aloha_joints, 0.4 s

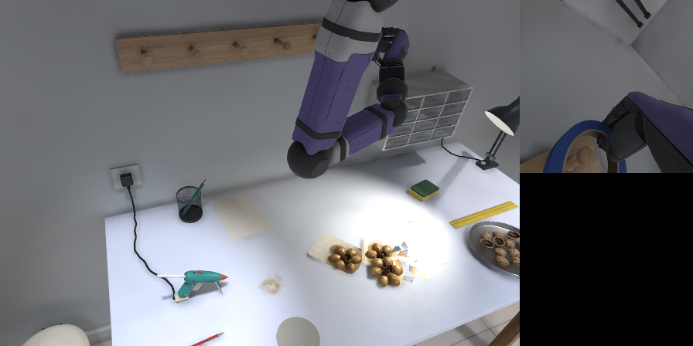R joints 135 -20 130 -46 6 76, -52 -402 573, 60 -80 0, -65 -49 58, 10, tips 14 36 121, 19 61 122, 3 62 123, -12 57 120, -28 59 108. Torso joints 492. Base. Camera 10 738 904, 19 -76 -63, -96 -27 4
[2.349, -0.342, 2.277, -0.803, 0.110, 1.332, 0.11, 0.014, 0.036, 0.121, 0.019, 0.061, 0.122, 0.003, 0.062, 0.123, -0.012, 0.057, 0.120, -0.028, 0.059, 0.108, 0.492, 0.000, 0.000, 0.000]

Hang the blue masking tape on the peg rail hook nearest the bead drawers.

[2.121, -0.321, 2.217, -0.594, 0.089, 1.248, 0.00, 0.018, 0.066, 0.106, 0.020, 0.042, 0.116, 0.004, 0.048, 0.117, -0.012, 0.056, 0.119, -0.027, 0.059, 0.108, 0.492, 0.000, 0.000, 0.000]
